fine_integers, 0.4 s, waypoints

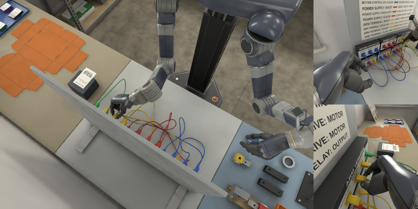R 590 -164 177, 60 -4 -80, -6 -100 0, 1, tips 14 36 124, 15 60 126, 7 44 67, -10 40 60, -21 39 54. L 420 360 272, -2 -61 -79, -95 25 -17, 11, tips 15 -28 124, 15 -65 125, 7 -43 74, -10 -40 66, -21 -39 59. Base. Camera 738 182 1056, -31 -23 -92, -54 84 -3
59004,-16439,17741,29616,-810,9837,73,1401,3620,12367,1546,6024,12565,680,4361,6712,-967,4025,5976,-2102,3916,5407,42021,36036,27197,15546,-21361,7127,1100,1484,-2827,12426,1508,-6546,12527,662,-4308,7419,-961,-4027,6588,-2105,-3943,5926,0,0,0

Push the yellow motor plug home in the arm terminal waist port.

59964,-16072,17693,29684,-810,9929,0,1908,6809,10742,2209,2703,10843,682,4413,6386,-969,4125,5733,-2097,4012,5246,42145,36064,27133,15571,-21348,7113,1105,1470,-2836,12425,1564,-6472,12520,653,-4320,7356,-963,-4028,6574,-2169,-3955,5923,0,0,0
